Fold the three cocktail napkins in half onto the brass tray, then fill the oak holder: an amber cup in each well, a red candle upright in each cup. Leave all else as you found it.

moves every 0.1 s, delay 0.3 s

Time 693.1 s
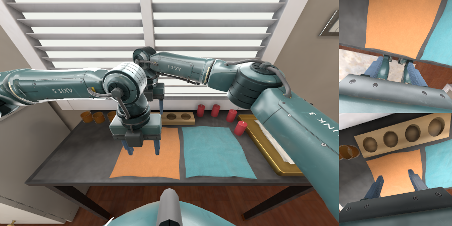C537 R481576348500600500600500500068e546527311 L481576301500600500600500500068e406527303 E500538

R498516500 L498516500
R498519500 L498519500
R498521501 L498520500
R499522501 L497522500
R498522501 L497522501
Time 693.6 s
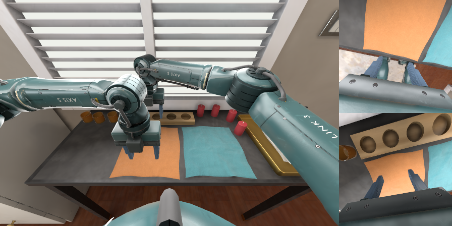C537 R480584348500600500600500500068e546531311 L480584301500600500600500500068e405532303 E500538

R498521501 L497521500
R498520501 L498520500
R499517500 L498518500
R499515500 L498515501
R499512500 L499512500
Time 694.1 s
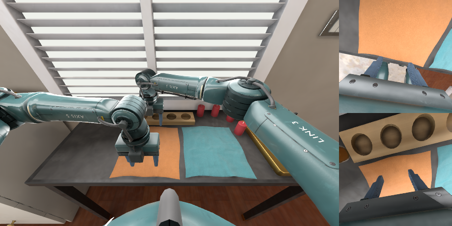C537 R479596349500600500600500500068e545537312 L478596301500600500600500500068e403538303 E500538

R499509500 L500508500
L500504500
R500501501
hold
R500500500
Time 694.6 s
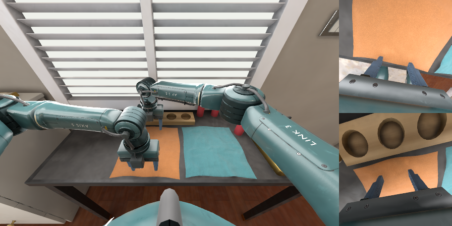C537 R479601349500600500600500500068e544540312 L478601301500600500600500500068e403542302 E500538

L500500500
R500502500 L500503500
R500505500 L500506500
R500508500 L499508500
R500509500 L499508500
R500509500 L500508500501500500500
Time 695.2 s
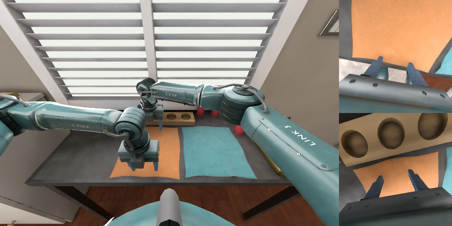C537 R479602349500600500600500500068e544540312 L478603301500600500600500500068e403542302 E500538

R500509500 L500508500
R501507500 L500507500e500500500
R500505501 L500506500
R500504501 L500504500
L500504500
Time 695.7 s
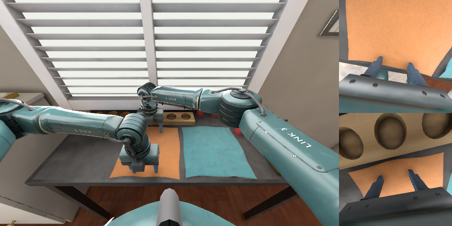C537 R479607349500600500600500500068e544543312 L477607301500600501600500500068e403545302 E500538

R501502499
hold
hold
R500502500500500499495 L500502500500500500495
hold
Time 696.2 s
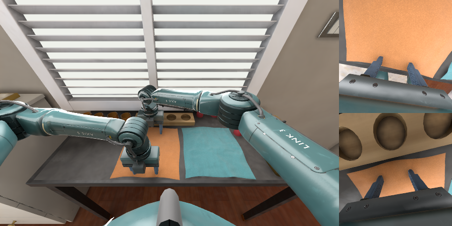C537 R479608349500600500600500500068e544544312 L478609301500600501600500500068e403545303 E500538

hold
R502502500499500500497
R502502500499500500494 L500502500500500499494
hold
R500502500500500499497 L500502500500500500497
hold
